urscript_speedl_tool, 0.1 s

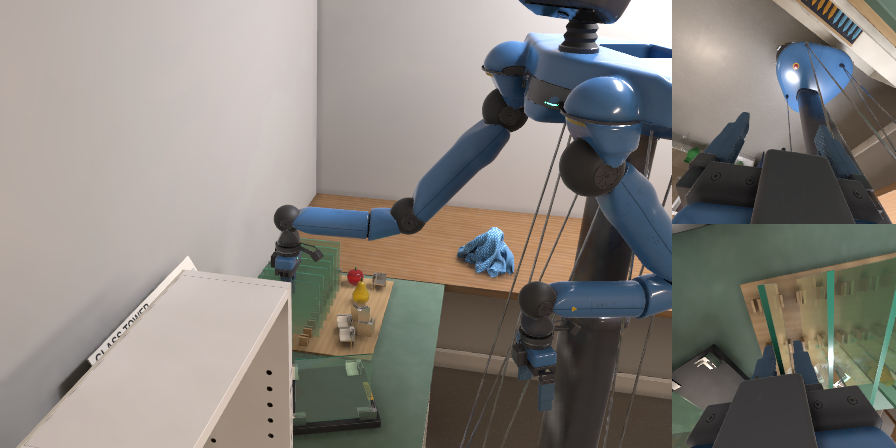R -117 915 1610, 0 100 0, 21 0 98, 27. L 442 883 1150, 12 99 2, -14 0 99, 94. Base. Camera 1060, 1 40 92, 100 -2 0

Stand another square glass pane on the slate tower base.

speedl(in_tool([0.000, 0.000, 0.000, 0.00, 0.00, 0.00]), a=5) # right
rq_move(254) # right
speedl(in_tool([0.000, 0.000, 0.000, 0.00, 0.00, 0.00]), a=5) # left
rq_move(0) # left
set_base([0.000, 0.000, 0.00])
